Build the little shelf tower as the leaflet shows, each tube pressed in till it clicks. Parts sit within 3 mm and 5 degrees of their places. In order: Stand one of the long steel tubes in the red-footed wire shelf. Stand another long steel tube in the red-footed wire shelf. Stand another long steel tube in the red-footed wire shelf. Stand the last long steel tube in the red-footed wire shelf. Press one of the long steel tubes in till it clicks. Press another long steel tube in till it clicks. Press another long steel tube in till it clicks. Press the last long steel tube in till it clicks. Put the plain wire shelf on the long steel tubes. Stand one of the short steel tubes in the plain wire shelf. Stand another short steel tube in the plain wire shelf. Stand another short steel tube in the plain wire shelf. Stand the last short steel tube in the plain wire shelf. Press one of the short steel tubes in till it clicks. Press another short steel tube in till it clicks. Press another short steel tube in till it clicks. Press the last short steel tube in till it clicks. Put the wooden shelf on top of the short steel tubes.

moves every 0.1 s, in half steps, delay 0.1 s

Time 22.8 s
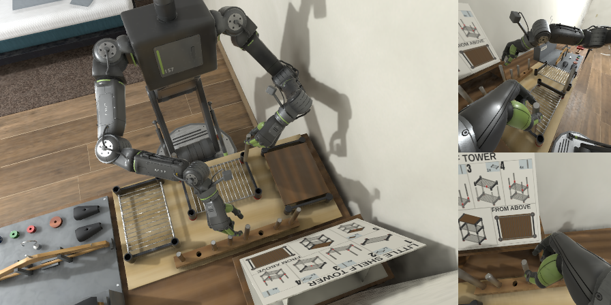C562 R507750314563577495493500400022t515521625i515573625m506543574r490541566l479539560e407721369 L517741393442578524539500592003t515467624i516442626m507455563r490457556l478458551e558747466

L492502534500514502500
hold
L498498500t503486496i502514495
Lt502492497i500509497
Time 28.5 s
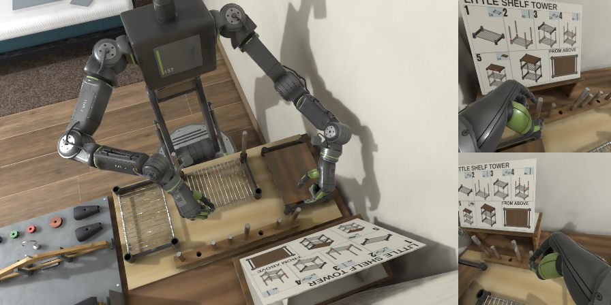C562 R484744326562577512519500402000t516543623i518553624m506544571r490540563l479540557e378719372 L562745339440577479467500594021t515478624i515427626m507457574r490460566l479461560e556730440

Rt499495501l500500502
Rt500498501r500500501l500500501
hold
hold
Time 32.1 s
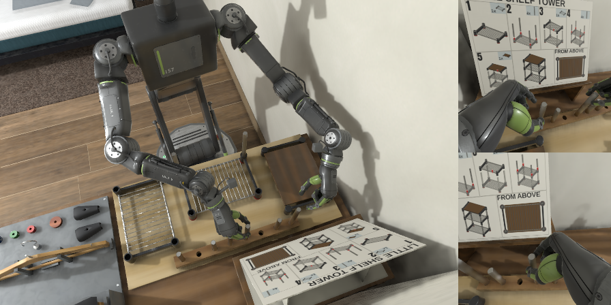C562 R513760313565576500501500400008t515531625i515564626m506543574r490540566l479539560e412726372 L565747332441577474459500591021t515478624i515427626m507457574r490460566l479461560e554728436

Rt500505500i501495500 L490516490
R496496503t500505500i501494500 L489512496500498498500
Rt500504498i500495498
Rt501510496i501489496m500500497r500500497l500500498 L496496503
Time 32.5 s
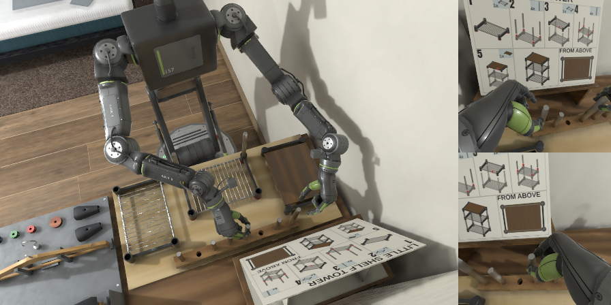C562 R513760314565576500501500400004t515533625i516561626m506543574r490540566l479539560e411726372 L564750330442577473457500590021t515478624i515427626m507457574r490460566l479461560e552729435

R498492502t502517493i503484493l501500497
R498470502t502518494m500500497r500500497
R496444503m500500497r500500497l501501497
R485426507500496500500i502484494m500500497r500500497
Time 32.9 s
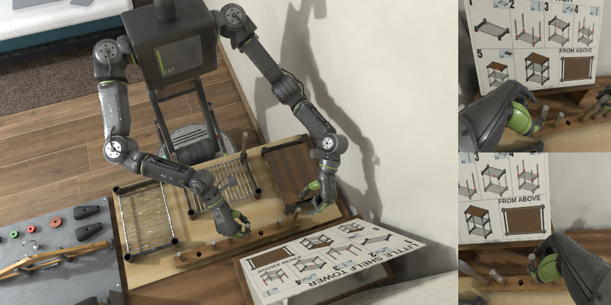C562 R513754314565576500501500400002t515534624i517560625m506544571r490540563l479539557e411724371 L564750330442577473457500590021t515478624i515427626m507457574r490460566l479461560e552729435

R468422514500490500500t502516495m500500497r500500497l500500498e465466484
R439448525500480500500m500500497r500500497l500500498e429476488
R415484538500474500500e402494499
R404502542500472500500m500500497r500501497l500501498e394498509
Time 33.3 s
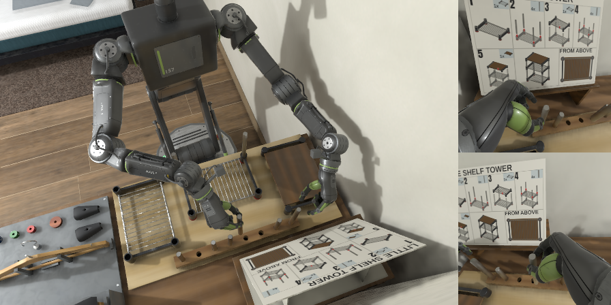C562 R504743317565576507511500401002t515534624i517559625m506544568r490540560l479540554e402719368 L564750331442577473457500590021t515478624i515427626m507457574r490460566l479461560e552729435

R404504544502472500500
R405504546502472500500m500500497l500501498
R405504548500474500500
R405502546500474500500m500501498r499501499
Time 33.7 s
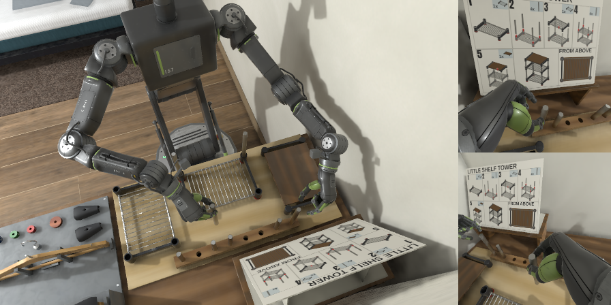C562 R483744327562576520531500405002t515534624i517560625m507544564r490541557l479541552e378718372 L564750330442577473457500590021t515478624i515427626m507457574r490460566l479461560e552729435

R410500543500476500500
R427498535500480500500
R448500528502484500500t503516494r500502499l500501499
R472500515
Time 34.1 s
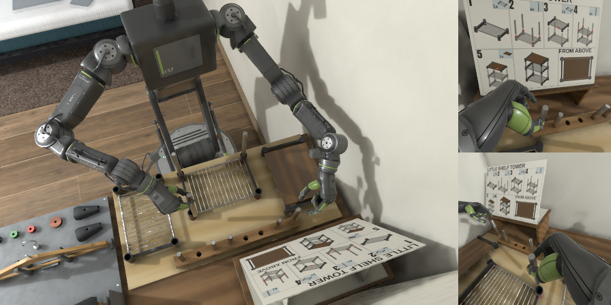C562 R464744336558576530546500411003t515534624i517560625m507545563r490542556l478541551e358715380 L564750331443577473457500590021t515478624i515427626m507457574r490460566l479461560e552729435

hold
R500498502
hold
hold
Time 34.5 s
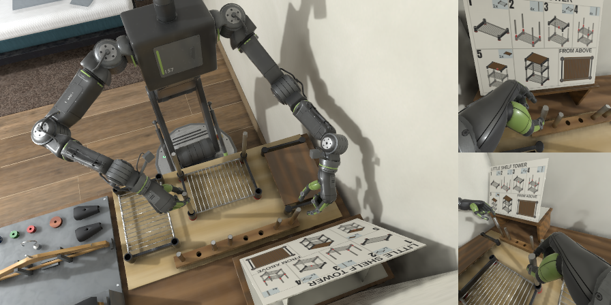C562 R463744336558576531547500412003t516534624i517560625m507545563r490543556l478542551e357715381 L564750330443577473457500590021t515478624i515427626m507457574r490460566l479461560e552729435

hold
R501498504 L501498506
hold
R503500504
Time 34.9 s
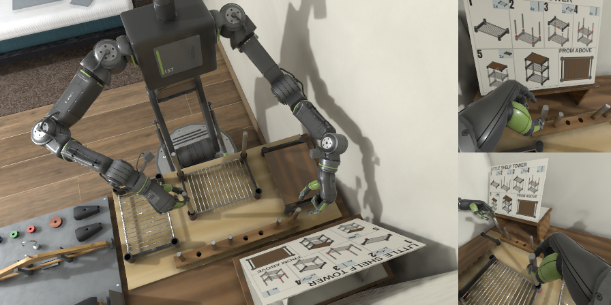C562 R463744336558576531547500412003t516534624i517560625m507545563r490543556l478542551e357715381 L564750331443577473457500590021t515478624i515427626m507457574r490460566l479461560e552729435

hold
R500498502
hold
Rt504516495i502484494l501499502
hold
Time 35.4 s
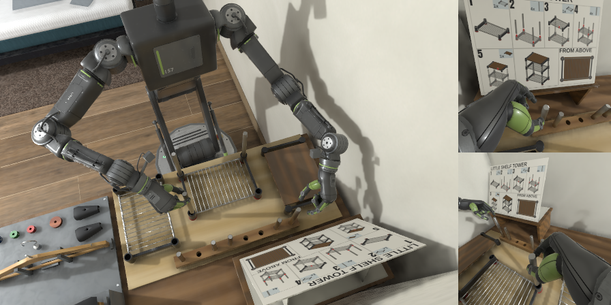C562 R463744336558576531547500412003t516534624i517560625m507545563r490543556l478542551e357715381 L564750331443577473457500590021t515478624i515427626m507457574r490460566l479461560e552729435

Rt503516495
Rl501499501
hold
Rl501499501
